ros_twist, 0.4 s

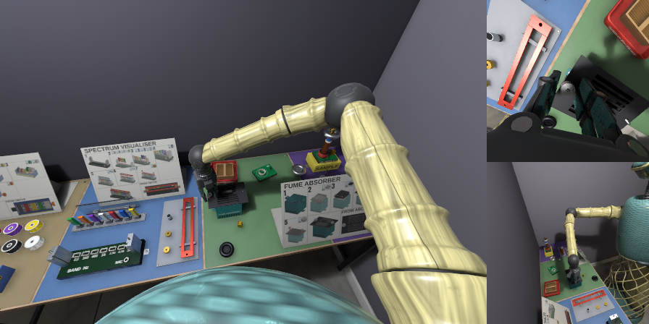R 601 210 134, 0 0 -100, 53 -85 0, 36. Base. Head 6 46. Camera 131 8 841, 69 7 -72, 10 -99 0

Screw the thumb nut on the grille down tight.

twist: {linear: {x: 0.000, y: -0.001, z: 0.000}, angular: {x: 0.00, y: 0.00, z: 0.01}}
gripper: {position: 0.001}
cmd_vel: {linear: {x: 0.000, y: 0.000}, angular: {z: 0.000}}
head: {pan: 0.00, tilt: 0.00}
